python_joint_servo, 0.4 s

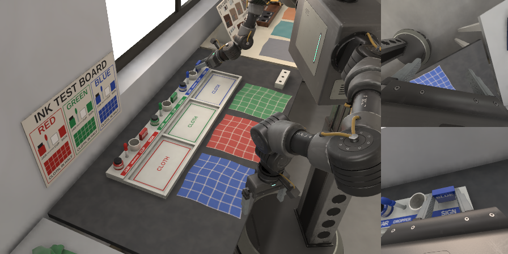R joints 41 72 -116 87 37 -38 -75, 427 -645 72, 72 -38 -58, -47 -89 0, 49. L joints 101 67 -126 135 -68 -14 -97, 328 401 222, 0 0 -100, 94 33 0, 110. Torso joints 877. Base. Camera 579 1045 1075, -5 -76 -65, -100 6 0
right.servo_j([0.718, 1.248, -2.031, 1.513, 0.653, -0.661, -1.306])
right.gripper.move(0.049)
left.servo_j([1.763, 1.174, -2.194, 2.351, -1.190, -0.252, -1.698])
left.gripper.move(0.110)
torso.move(0.877)
base.move(0.000, 0.000, 0.000)

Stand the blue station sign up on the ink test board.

right.servo_j([0.700, 1.223, -2.030, 1.477, 0.660, -0.656, -1.290])
right.gripper.move(0.040)
left.servo_j([1.763, 1.175, -2.194, 2.351, -1.189, -0.253, -1.699])
